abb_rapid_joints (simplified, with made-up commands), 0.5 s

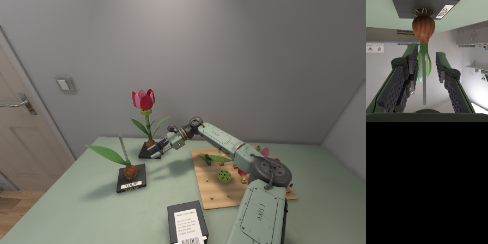R joints 31 88 -92 80 -24 79 -88, 671 269 130, -58 72 -37, -78 -62 1, 26. Torso joints 619. Base. Head 14 31. Camera 243 22 592, 83 21 -52, 24 -97 0
MoveAbsJ [31.4,87.6,-92.4,80.4,-23.8,79.5,-87.8], v10, fine, tool0;
g_MoveTo 26.3;
Set_torso [619.3];
Set_base [0.0,0.0,0.0];
Set_head [14.0,31.4];

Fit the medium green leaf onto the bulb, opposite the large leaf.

MoveAbsJ [35.2,95.0,-96.6,65.4,-29.1,92.9,-88.2], v400, fine, tool0;
Set_torso [618.3];
Set_base [-0.1,0.0,0.0];
Set_head [13.8,31.5];
